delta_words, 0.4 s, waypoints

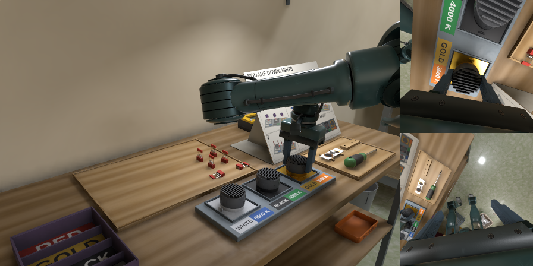R 714 136 836, 0 100 0, 100 0 -8, 110. L 282 402 792, 0 100 1, -71 -1 70, 58. Base. Camera 447, 1 37 93, 100 -1 0

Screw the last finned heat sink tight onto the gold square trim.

R right 0 L down 1 cw 3 close 6 B500500500
